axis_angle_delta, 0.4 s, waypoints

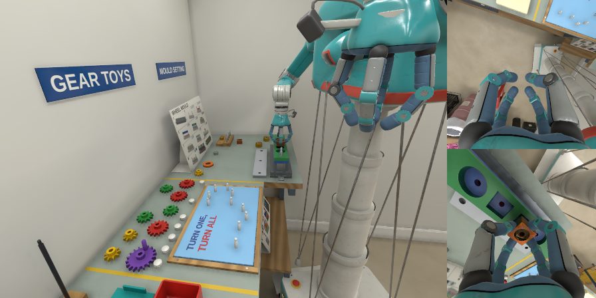R 211 -254 122, 0 0 -100, 25 97 0, 27, tips 0 -20 122, 21 0 122, 0 20 123, -19 0 122. L 314 414 398, 1 0 -100, 72 -70 0, 21, tips 0 18 123, 18 0 123, 0 -17 123, -17 0 123. Base. Camera 510 667 477, -3 -93 -37, -100 6 -7

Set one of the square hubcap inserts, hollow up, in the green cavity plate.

right position: 0.1 -0.1 -0.8; rotation: 0.69 0.18 -0.70 0.9; gripper: 1.3; thumb: 0.0 2.3 -1.5; index: -3.6 0.1 -2.5; middle: 0.1 -3.6 -2.6; ring: 3.4 0.1 -2.4
left position: 0.0 0.0 0.0; gripper: 2.2; thumb: 0.0 0.0 -0.1; index: 0.0 0.0 0.0; middle: 0.0 0.0 0.0; ring: -0.1 0.0 0.0
base: 0.0 0.0 0.0
